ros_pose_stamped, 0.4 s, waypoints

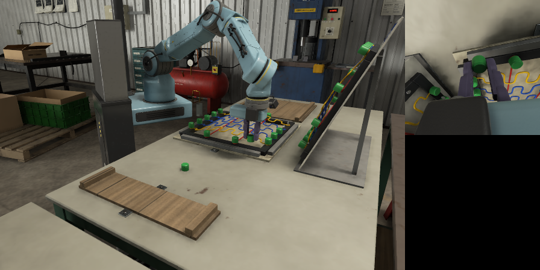R 136 -640 72, -1 0 -100, -51 86 0, 21. Base. Camera -365 -1263 375, 43 83 -36, 89 -46 0
pose: {position: {x: 0.1361, y: -0.6398, z: 0.0723}, orientation: {x: 0.263, y: -0.965, z: -0.001, w: 0.003}}
gripper: {position: 0.0209}
base: {forward: 0.0000, left: 0.0000, turn_left: 0.000}

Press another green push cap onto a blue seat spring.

pose: {position: {x: 0.2843, y: -0.5706, z: 0.0727}, orientation: {x: 0.263, y: -0.965, z: -0.002, w: 0.003}}
gripper: {position: 0.0000}
